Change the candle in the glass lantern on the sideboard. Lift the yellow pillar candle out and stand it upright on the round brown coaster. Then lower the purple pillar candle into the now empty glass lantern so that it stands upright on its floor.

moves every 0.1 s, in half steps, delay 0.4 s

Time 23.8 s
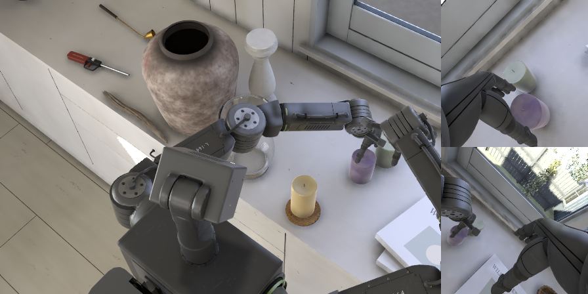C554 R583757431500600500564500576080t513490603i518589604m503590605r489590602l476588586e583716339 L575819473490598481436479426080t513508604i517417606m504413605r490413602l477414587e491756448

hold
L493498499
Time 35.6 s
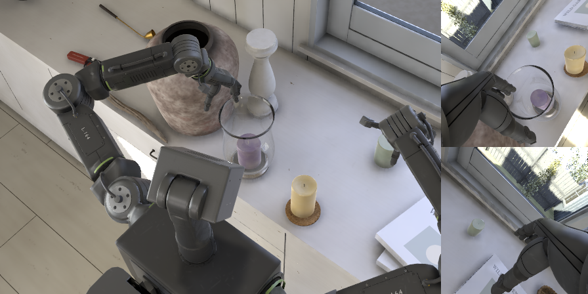C554 R582757432500600500564500576080t513490603i518589604m503590605r489590602l476588586e583716339 L478772482487598487414482452074t513504605i517419607m503417605r489417602l477418589e391737460

L503498497
hold
L503498497
hold
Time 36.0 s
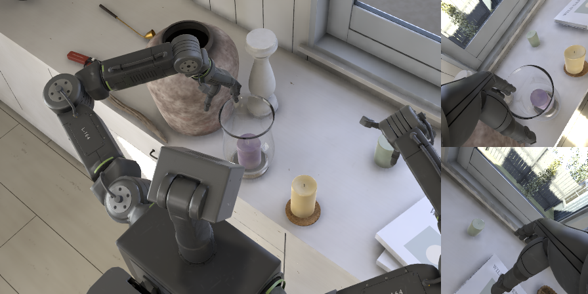C554 R582757432500600500564500576080t513490603i518589604m503590605r489590602l476588586e583716339 L478772482487598487414482452074t513504605i517419607m503417605r489417602l477418589e391737460

hold
hold
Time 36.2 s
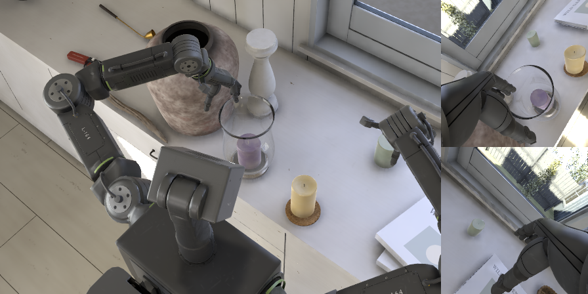C554 R582757432500600500564500576080t513490603i518589604m503590605r489590602l476588586e583716339 L478772482487598487414482452074t513504605i517419607m503417605r489417602l477418589e392737460

hold
hold
